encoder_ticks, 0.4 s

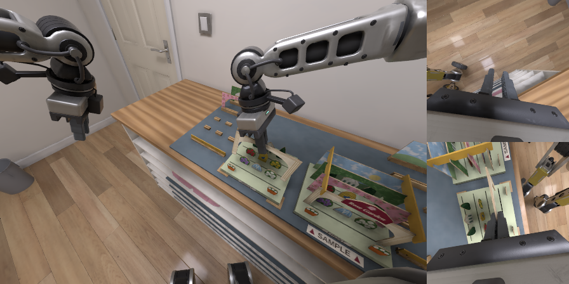R joints 116 30 -117 107 -65 93 18, 362 -167 1010, -24 -29 -93, -76 65 0, 2. L joints 129 42 -131 103 -77 95 -32, 426 304 1052, -7 42 -91, 99 17 0, 18. Torso joints 424. Base. Head -6 46. Camera 120 -7 1298, 69 -7 -72, -10 -100 0
3368,2389,717,3261,1314,3106,2254,2,3520,2522,562,3220,1167,3124,1686,18,424,0,0,2048,1984,2570

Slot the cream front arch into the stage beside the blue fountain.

3328,2379,703,3270,1285,3063,2285,0,3520,2522,562,3220,1167,3124,1686,18,424,0,0,2048,1984,2570
